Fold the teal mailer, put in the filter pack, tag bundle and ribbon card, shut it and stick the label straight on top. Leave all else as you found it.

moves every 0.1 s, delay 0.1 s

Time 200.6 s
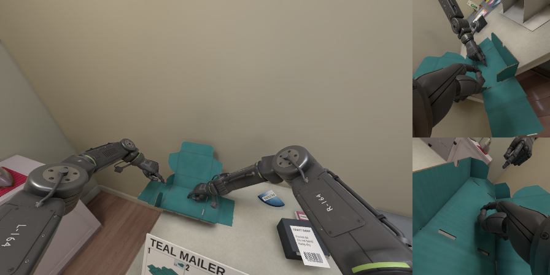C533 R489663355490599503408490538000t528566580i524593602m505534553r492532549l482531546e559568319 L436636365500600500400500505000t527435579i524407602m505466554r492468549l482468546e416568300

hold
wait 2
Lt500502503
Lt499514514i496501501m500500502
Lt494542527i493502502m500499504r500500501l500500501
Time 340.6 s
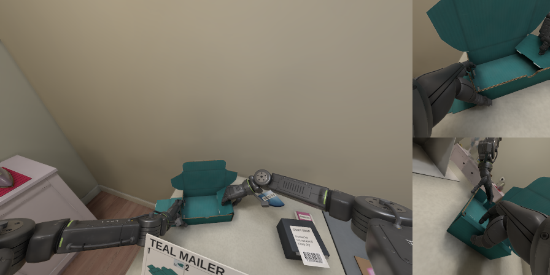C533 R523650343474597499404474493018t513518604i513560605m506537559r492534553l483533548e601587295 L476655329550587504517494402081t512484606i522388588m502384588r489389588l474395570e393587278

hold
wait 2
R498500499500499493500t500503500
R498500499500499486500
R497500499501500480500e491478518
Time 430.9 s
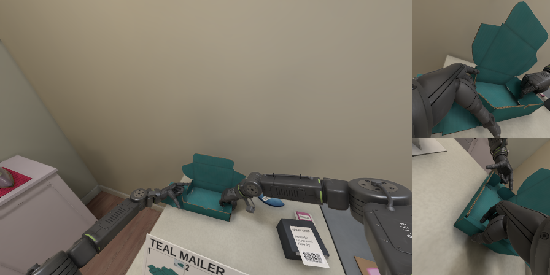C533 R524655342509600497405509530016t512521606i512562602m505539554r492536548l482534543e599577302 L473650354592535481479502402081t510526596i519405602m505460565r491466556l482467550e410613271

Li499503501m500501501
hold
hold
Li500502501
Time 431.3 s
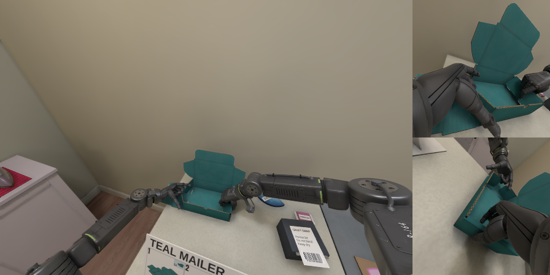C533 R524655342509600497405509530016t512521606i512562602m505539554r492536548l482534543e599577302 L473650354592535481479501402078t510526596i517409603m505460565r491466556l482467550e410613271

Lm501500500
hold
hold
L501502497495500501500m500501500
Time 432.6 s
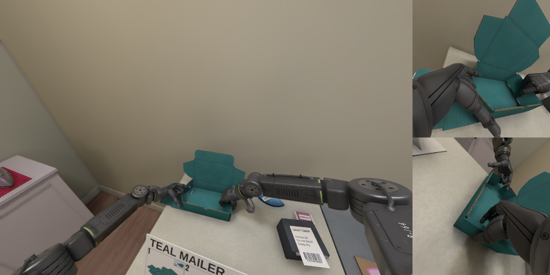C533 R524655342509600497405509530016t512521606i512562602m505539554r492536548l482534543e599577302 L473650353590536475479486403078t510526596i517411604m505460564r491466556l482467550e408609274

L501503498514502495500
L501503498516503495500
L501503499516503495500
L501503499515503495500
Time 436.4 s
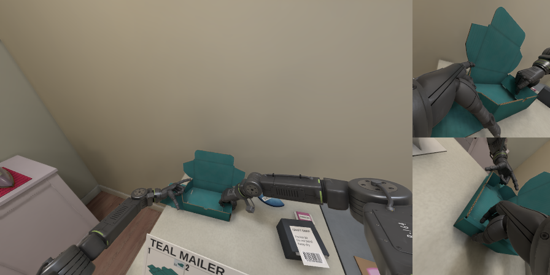C533 R524655342509600497405509530016t511521606i512562602m505539554r492536548l482534543e599577302 L473650354590535474468511406081t510526596i522384586m505461564r491466556l482467550e416613275

L500500494488501503500
L500499493490500503500
L500500492491500502500m500500501
L500500493
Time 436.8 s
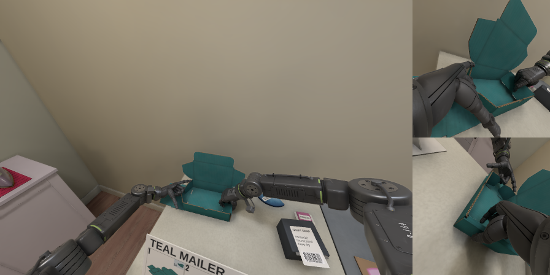C533 R524655342509600497405509530016t511521606i512562602m505539554r492536548l482534543e599577302 L473650353588534467466497406081t510526596i522384586m505460564r491466556l482467550e413611276

Li499500500
L501501496i497500501
Li496501501
Li495502502
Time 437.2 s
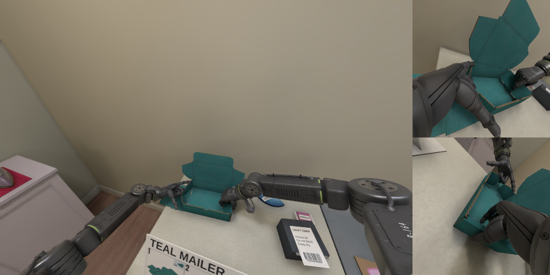C533 R524655342509600497405509530016t511521606i512562602m505539554r492536548l482534543e599577302 L473649351588533466467492406081t510526596i523383586m505460564r491466556l482467550e412610276

Li495502502
L501503497500500500500i494502502
L501504497
L500504497500500500500i495503502
Li495499499
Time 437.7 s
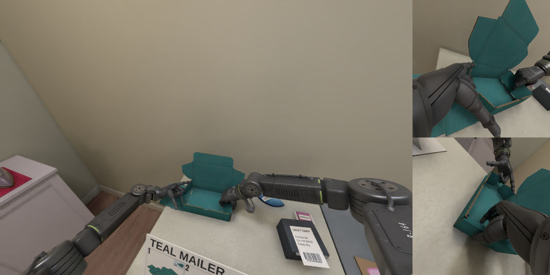C533 R524655342509600497405509530016t511521606i512562602m505539554r492536548l482534543e599577302 L473650352588534466466493406081t510526596i521384587m505460564r491466556l482467550e412610276

Li496498497
Li496498497
Li497496494
Li499498497
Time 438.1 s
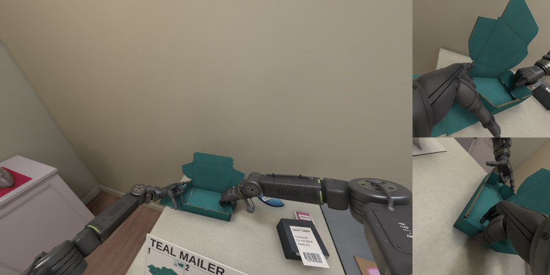C533 R524655342509600497405509530016t511521606i512562602m505539554r492536548l482534543e599577302 L472650352588534466466494406081t510526596i521383586m505460564r491466556l482467550e412610276

Li499501501
hold
Rt501508499 L501503497i498501501
Li499499499
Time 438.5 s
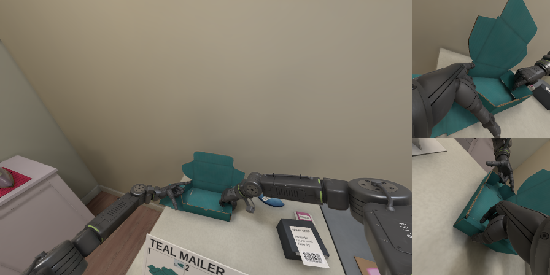C533 R524655342509600497405509530016t511521606i512562602m505539554r492536548l482534543e599577302 L472650352588534466466493406081t510526596i521385588m505460564r491466556l482467550e412610276

hold
hold
Li499500500
hold
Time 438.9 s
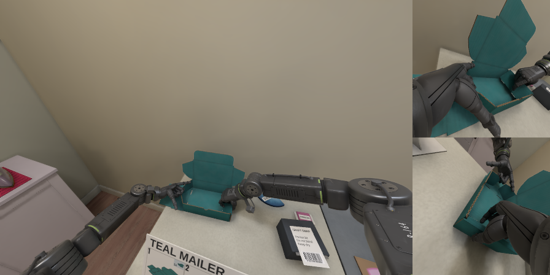C533 R524655342508600497405509530017t511521606i512562602m505539554r492536548l482534543e599577302 L472650352588534466466493406081t510526596i521384587m505460564r491466556l482467550e412610276

hold
R500498500500498502500 L501503497504500498500
R501496501501496503500 L501503497509500497500
R502494502501495504500 L501503497513500496500m500501500
R502494502502495504500 L501502498513500497500m500501501
L501502498509500498500
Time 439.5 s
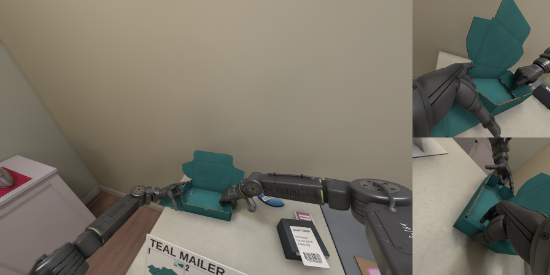C533 R524654343506600498404506527017t511521606i512562602m505539554r492536548l482534543e600577301 L472650351588535469466501406081t510526596i520384587m505460564r491466556l482467550e413612275

R501497500501498502500 L501502498505500499500
hold
R500499500500500501500
Ri500498501
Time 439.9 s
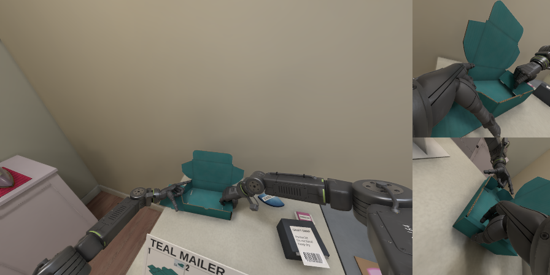C533 R524653343504600499403504523017t512520606i512562602m505539555r492536548l482534543e600578300 L473650351589536471466510407081t510526596i520384587m505461564r491466556l482467550e414613274

hold
R500499499
hold
Ri500501500 L500501499500499500500
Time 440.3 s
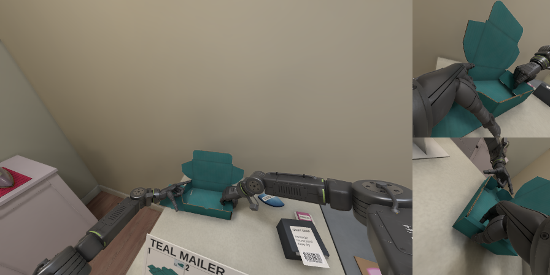C533 R524653343504600499403504524017t512520606i512561603m505539555r492536548l482534543e600578300 L473650352589536472466510407081t510526596i520384587m505461564r491466556l482467550e414614274

L501501499499494500500
L501501499498489500500e490504488
Ri500501500 L501500498496490500500
L500500498493494500500
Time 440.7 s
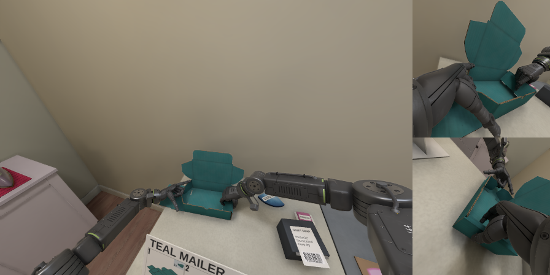C533 R524653343504600499403504524018t512520606i512562603m505539555r492536548l482534543e600578300 L473651352590536476471509405081t510526596i520384587m505461565r491466556l482467550e413614272

L500500496492498500500
Ri500499500 L500499494491499501500
L500499492492500501500
L499499491492500501500
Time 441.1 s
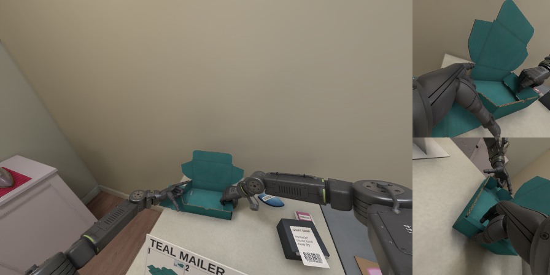C533 R524653343504600499403504524018t512520606i512563603m505539555r492536548l482534543e600578300 L473650351591535478476501403081t510526596i520384587m505461565r491466556l482467550e409613270

Li498501500
L500500495497500501500
hold
Li497499499
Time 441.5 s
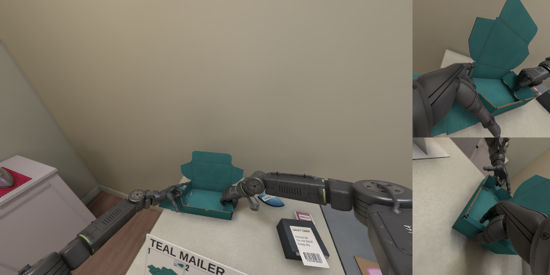C533 R524653343503600499403504524018t511520607i512562603m505539555r492536548l482534543e600578300 L472650350591534476476495403081t510526596i522385587m505461565r491466556l482467550e407612270

Li497498498
Rt502516496i501498501m500498508r500498508l500499506 L500502497
R501499499500499501500t503530490i502484498m500498506r500498506l500499505 L500502496499502500500
R502499499t505542481i504473492m500499502r500500502l500500502 L499502496499503500500i498500500
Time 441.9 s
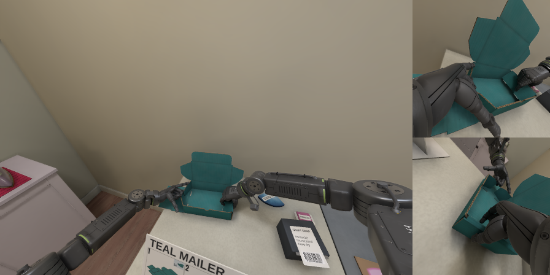C533 R524653343503600499403503524015t511521606i513561604m505537558r492534552l482533547e600578300 L472650349591535476476495403081t510526596i521384587m505461565r491466556l482467550e407611270

R503499499500498502500t506544478i504473489m500500498r500500498l501500498 L500502496
R504499499t507543477i503483493m500500498r500500498 L500502497499502499500
R505498499500498502500t507542476i501493497m500500498r500501498l501501498 Li498501501
R505498499500498503500t507540477m500500498r500501498l500500498
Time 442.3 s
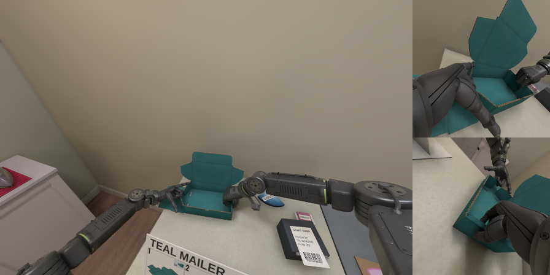C533 R525653343503600500402503521002t511526606i517542600m505540560r492535550l482533546e601578300 L472650349590535473473494404081t510526596i522383586m505461564r491466556l482467550e407611270

R505498499500498503500i500492496m500500498l500500498
R505498499m500499497r500500498l500500498
R503498498500499503500
Rl500501499 L500501498
